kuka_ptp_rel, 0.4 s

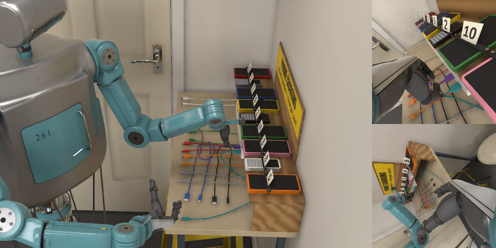R joints 55 8 -64 57 -60 63 -124, 433 125 201, -59 78 21, 35 48 -80, 96, tips 15 -12 123, 21 106 124, 4 106 125. L joints 16 10 31 103 -35 -109 88, 332 548 97, 20 9 -97, 64 -76 6, 7, tips 19 -31 107, 18 -62 108, 7 -43 74. Torso joints 415. Base. Camera 1096 -532 1072, -55 62 -56, 74 67 0

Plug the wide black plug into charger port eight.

R: PTP_REL {A1 0.05, A2 -0.14, A3 0.02, A4 -0.30, A5 0.04, A6 0.10, A7 -0.11}
L: PTP_REL {A1 -9.80, A2 -3.43, A3 -1.62, A4 13.93, A5 0.26, A6 3.29, A7 -2.70}
L: GRIP(5.3)
